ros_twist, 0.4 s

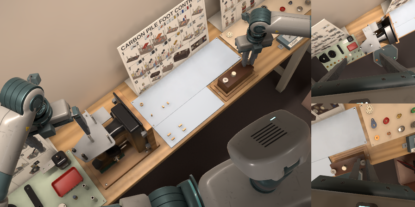R 564 -277 77, 0 0 -100, -13 -99 0, 22. L 362 450 400, 0 0 -100, 0 -100 0, 128. Base. Camera -54 238 1260, 44 -7 -90, -33 -94 -9

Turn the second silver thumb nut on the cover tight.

right_twist: {linear: {x: -0.001, y: 0.000, z: -0.002}, angular: {x: 0.00, y: 0.00, z: -1.93}}
right_gripper: {position: 0.000}
left_twist: {linear: {x: 0.000, y: 0.000, z: 0.000}, angular: {x: 0.00, y: 0.00, z: 0.00}}
left_gripper: {position: 0.128}
cmd_vel: {linear: {x: 0.000, y: 0.000}, angular: {z: 0.000}}
